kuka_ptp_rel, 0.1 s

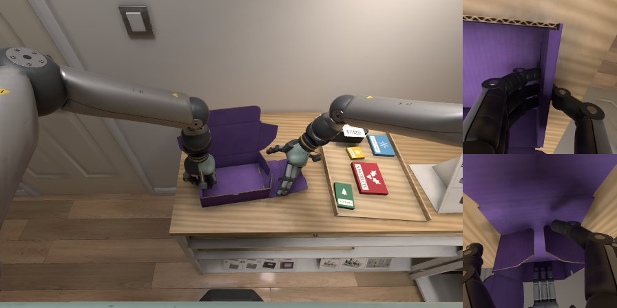R joints 83 39 -113 81 -45 25 -53, 550 -153 847, -10 51 -86, -99 -16 2, 126, tips 0 -87 137, 23 23 146, 0 85 139, -23 90 137. L joints 93 16 -124 90 -59 2 83, 513 100 840, 0 4 -100, -15 99 4, 3, tips 0 15 143, 23 -6 143, 0 -6 142, -23 -6 143. Torso joints 787. Base. Head 0 53. Camera 126 -1 1506, 61 0 -80, 0 -100 0

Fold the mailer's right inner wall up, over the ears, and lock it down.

R: PTP_REL {A1 0.01, A2 -0.02, A3 0.01, A4 0.05, A5 -0.01, A6 -0.05, A7 0.05}
L: PTP_REL {A1 -0.11, A2 0.13, A3 0.07, A4 -0.07, A5 0.10, A6 0.17, A7 0.01}
L: GRIP(0.0)
